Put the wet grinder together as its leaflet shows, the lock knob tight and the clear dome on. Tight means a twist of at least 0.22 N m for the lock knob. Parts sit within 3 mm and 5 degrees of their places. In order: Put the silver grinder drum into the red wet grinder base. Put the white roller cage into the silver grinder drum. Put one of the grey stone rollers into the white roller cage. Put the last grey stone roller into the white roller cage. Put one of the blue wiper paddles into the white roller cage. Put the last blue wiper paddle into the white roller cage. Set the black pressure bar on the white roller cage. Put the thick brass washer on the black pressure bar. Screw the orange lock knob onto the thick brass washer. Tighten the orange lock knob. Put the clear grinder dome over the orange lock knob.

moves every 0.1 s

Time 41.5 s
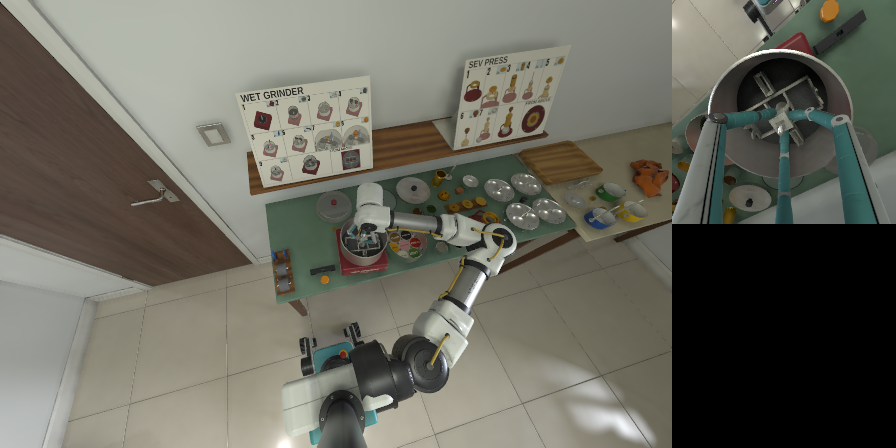C560 R526708356502600502441500581022t500481699i510507698m483511699e609645320

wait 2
Rt500509498i491495497m512491495
Rt500499500i500500501m500500501
Ri501500500m499500500
Rt500499500i501501500m499500500
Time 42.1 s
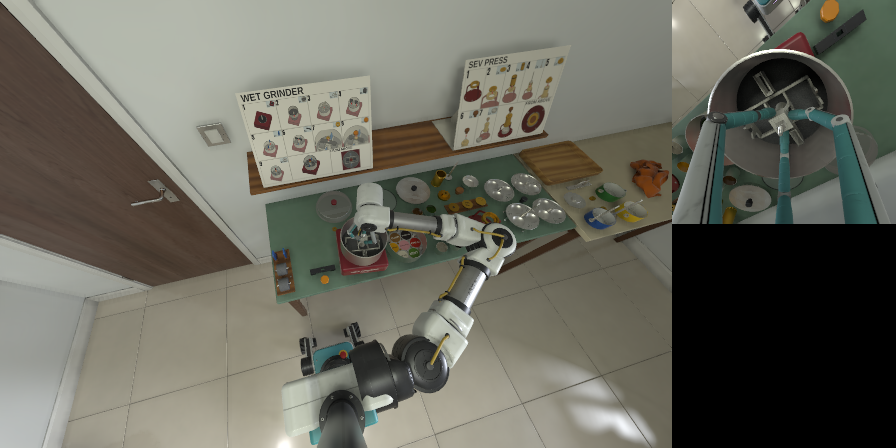C560 R526708356502600502441500581026t500479699i512507699m481512699e609645320

Rt500499499i502501499m499500499
Rt500498500i502501500m498501500
Rt500490500i512507500m492504500
Rt500486501i517510501m488507501
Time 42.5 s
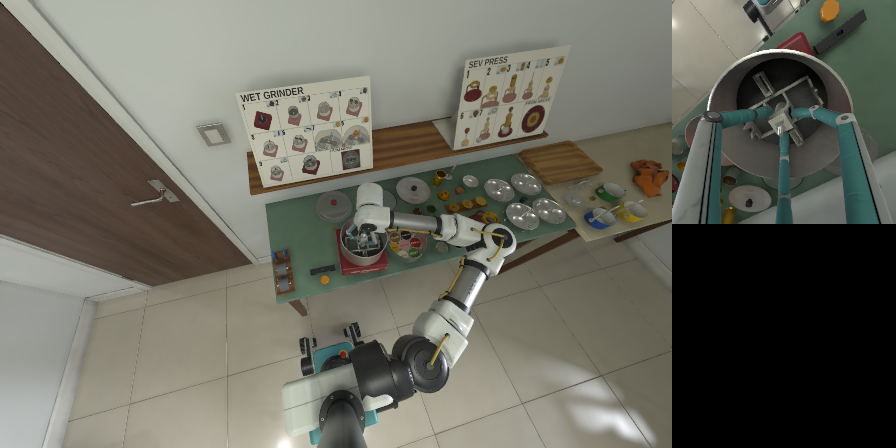C560 R526708356502600502441500581042t500471699i520512699m475515699e609645320

Rt500486501i517510501m487507501
Ri511506500m493503500
hold
Ri502501500
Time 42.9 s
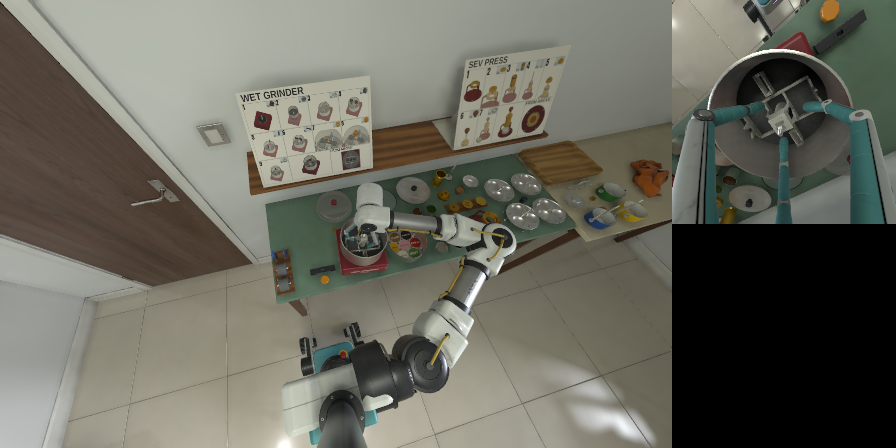C560 R526708356502600502441500581067t500460700i534520699m466520699e609645320

R500492498
R500478498
R498466498e499485499
R495461497
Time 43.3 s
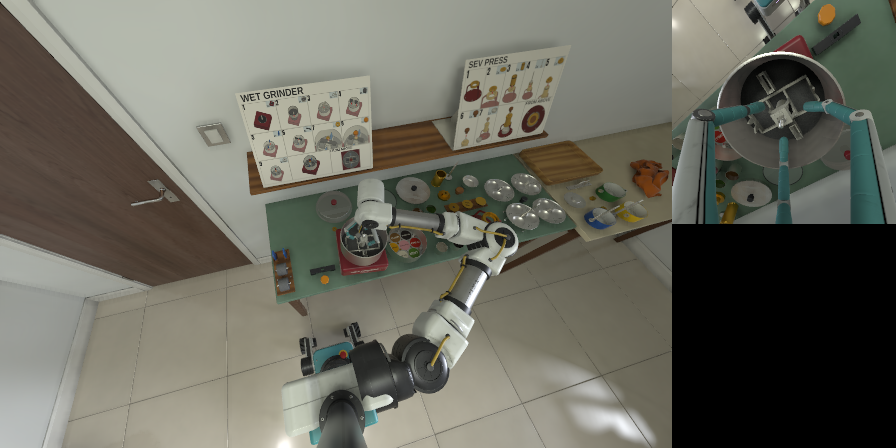C560 R526702356502600502441499581067t500460700i535520699m466520699e609643320

R486465493500499499500
R474473488500497499500
R459484481500492497500
R446494475500485496500
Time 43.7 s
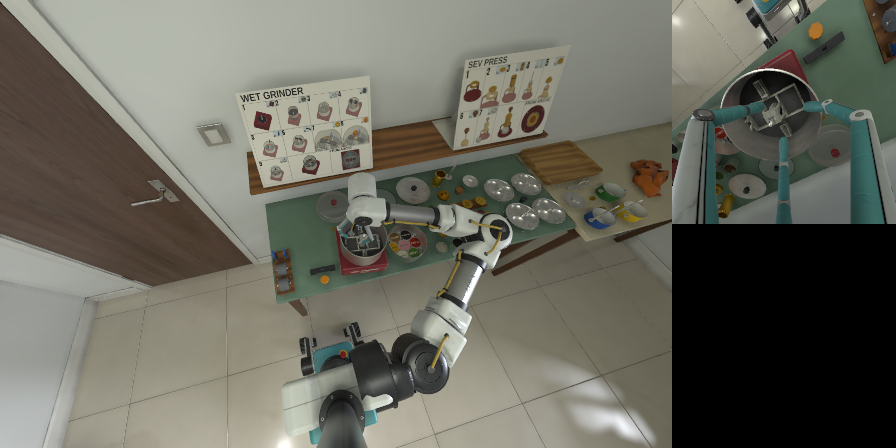C560 R517694352503600502437500577067t500460700i535520699m466520699e602637324

R437504470500479494500e445488531
R433510469500475492500
R433514469499472491500
R433516469498471491500e426490525
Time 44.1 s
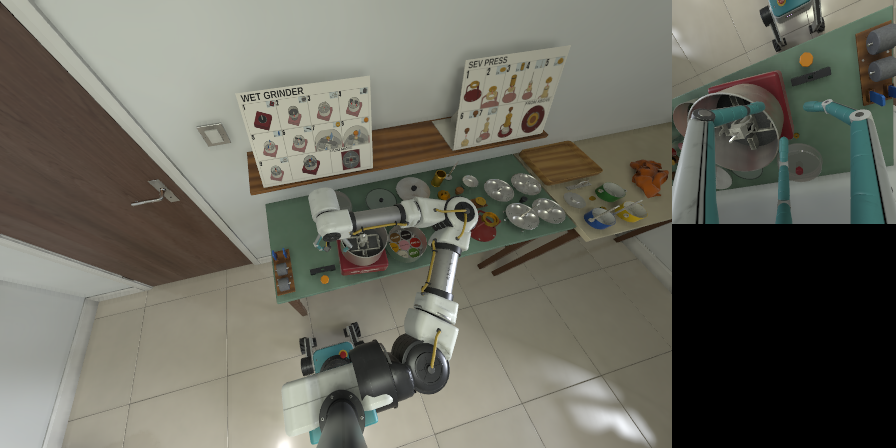C560 R496697343512599504417508556067t500460700i535520699m466520699e581633335

R434519469497471492500e424487518
R435519469497472492500e423489513
R435520469497472491500e419496509
R436521469496472491500e416491501
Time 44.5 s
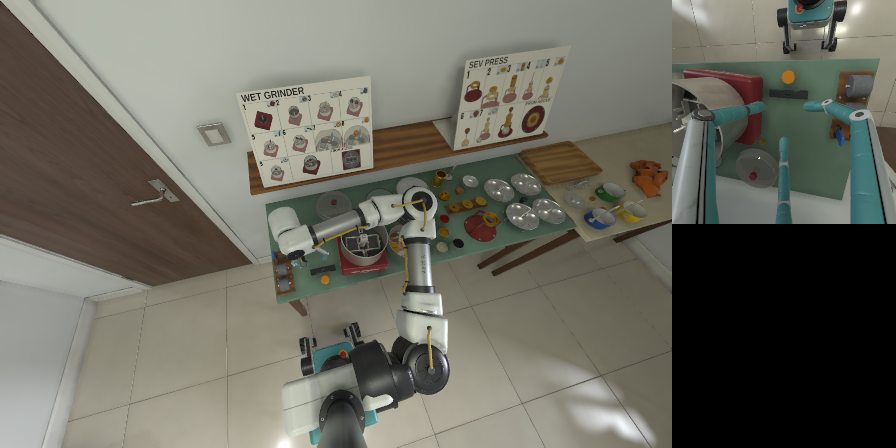C560 R476703333521598505405519526067t500460700i535520699m466520699e554629341

R435522469495471491500e416496496
R436522469495472491500e417503491
R437525469494473491500e420514488
R439528471495476492500
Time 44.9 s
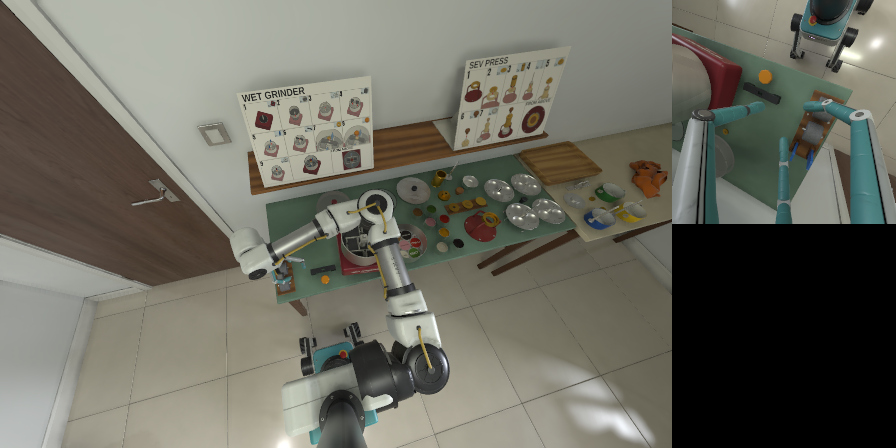C560 R455711324530595507405530493067t500460700i535520699m466520699e526630339

R446531475496482494500
R458534479497488496500
R472532487
R486527493499497500500
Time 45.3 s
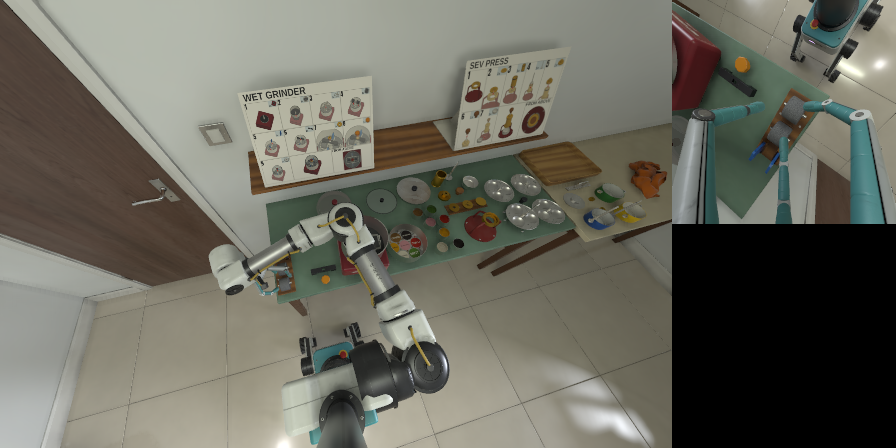C560 R443723318534594508409535479067t500460700i535520699m466520699e507638334

R495517497
hold
hold
R500500499
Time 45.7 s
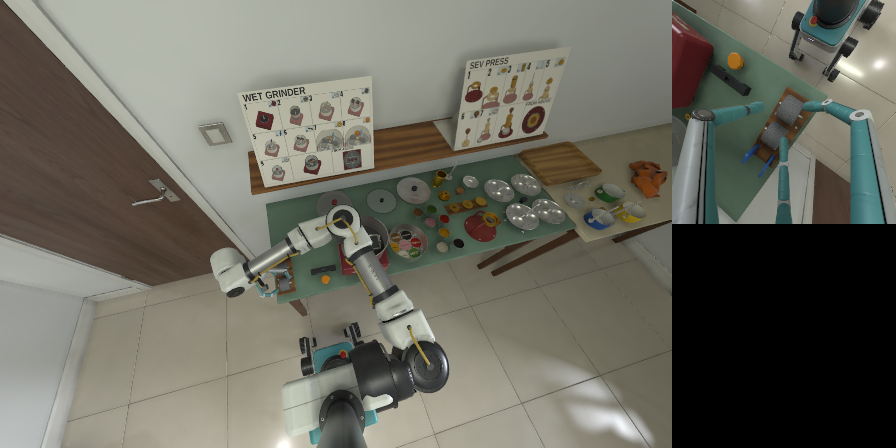C560 R442726318533594508408534478067t500460700i535520699m466520699e506640334

hold
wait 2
R501508499
R501517499
R501525498
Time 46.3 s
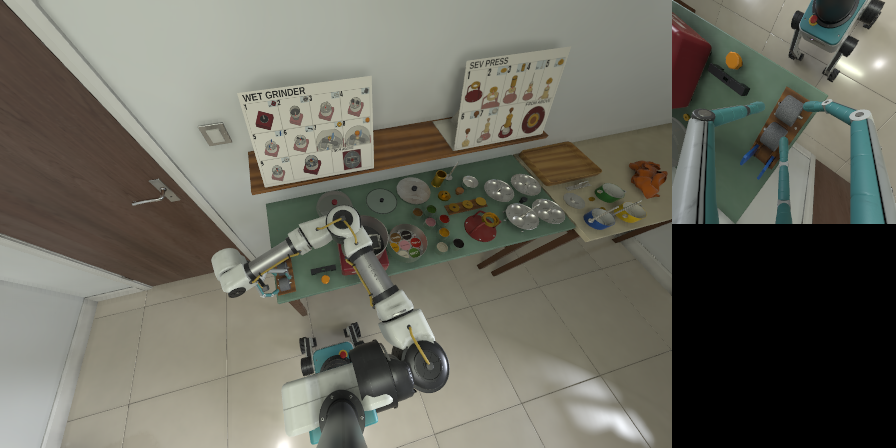C560 R442728318533594508408534478067t500460700i535520699m466520699e506642334

R501526499
R500523499
R500520499
R500515499e497507499
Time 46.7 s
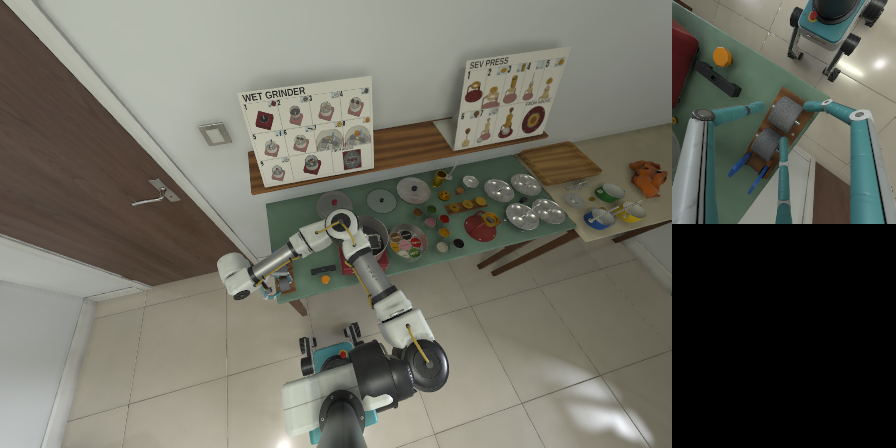C560 R442736318533594508408534478067t500460700i535520699m466520699e505647334

R500512499
R499506499500500500500
R499503499
hold
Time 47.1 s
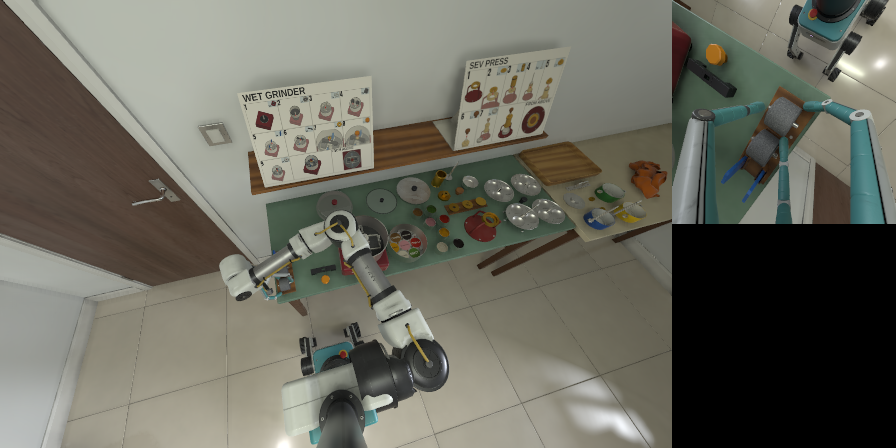C560 R442740318533594508408534478067t500460700i535520699m466520699e504648334

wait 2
Rt500503500i498499500m502499500
R500499499t500505500i496497500m504498500
Rt500505500m504498500
Rt500506500i496498500m504498500
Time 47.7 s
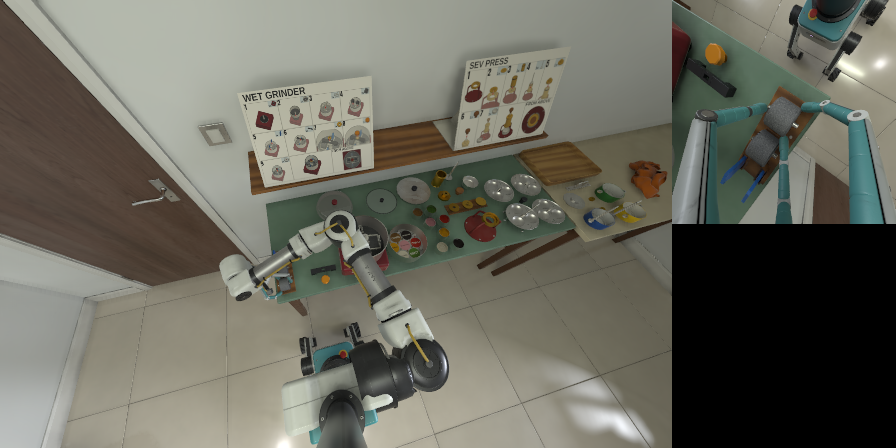C560 R442740318533594508408534478059t500465700i532518699m469518699e504648334

Rt500506500i496498500m500500501
Rt500506500i500501500m499500500
Rt500503499i497498499m504498499
Rt500507498i490494498m512493497
